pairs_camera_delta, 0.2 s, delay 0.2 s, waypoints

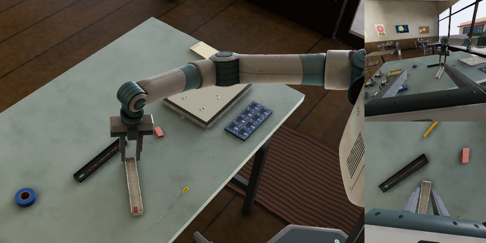R -168 113 1537, -10 71 69, 98 -5 19, 37. L -15 302 1060, -63 -44 64, 77 -48 42, 128. Camera 1248, 5 -69 -72

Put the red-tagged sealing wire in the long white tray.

R: position x=+15 y=-38 z=-26 rotation rx=-12.0 ry=-11.3 rz=+10.2 grip=+79 | L: position x=+1 y=-1 z=+0 rotation rx=-0.1 ry=-0.1 rz=+0.0
